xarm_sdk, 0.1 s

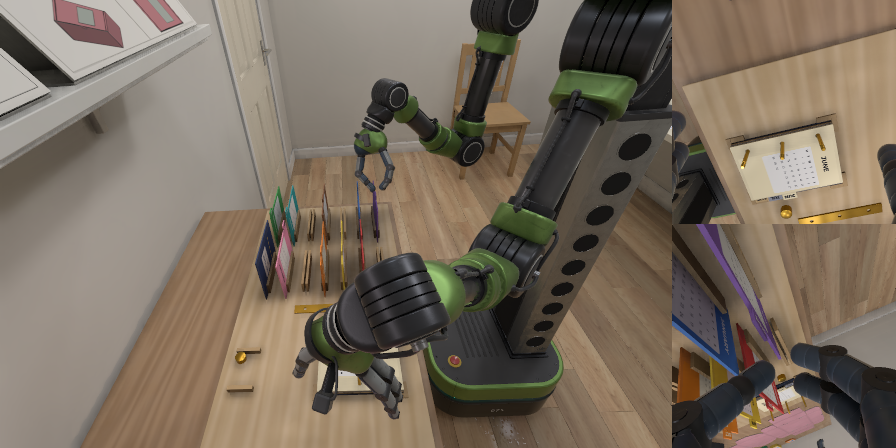R 426 20 966, -11 57 -81, -95 19 26, 11, tips 0 -15 145, 12 13 146, -12 13 146. L 526 558 963, 0 -2 -100, 94 -35 0, 126, tips 0 75 145, 12 -74 147, -12 -74 147. Base. Camera 505 800 1452, 4 -79 -62, -100 0 -7
right.set_servo_cartesian([426.1, 20.4, 965.9, 162.3, 31.3, -110.6])
right.set_gripper_position(74)
right.move_thumb(0.0, -14.8, 145.5)
right.move_index(11.5, 13.2, 146.5)
right.move_middle(-11.5, 13.4, 146.3)
left.set_servo_cartesian([526.4, 557.9, 963.3, 179.7, 1.1, 69.6])
left.set_gripper_position(850)
left.move_thumb(0.0, 75.2, 145.4)
left.move_index(11.5, -74.1, 146.5)
left.move_middle(-11.5, -74.1, 146.5)
base.move(0.0, 0.0, 0.0)

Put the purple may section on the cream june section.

right.set_servo_cartesian([429.6, -40.5, 960.7, 170.5, 27.5, -96.5])
right.set_gripper_position(76)
right.move_thumb(0.0, -14.6, 145.1)
right.move_index(11.5, 12.8, 146.4)
right.move_middle(-11.5, 12.9, 146.2)
left.set_servo_cartesian([526.4, 557.8, 963.4, 179.8, 1.1, 69.6])
base.move(0.0, -0.1, 0.0)
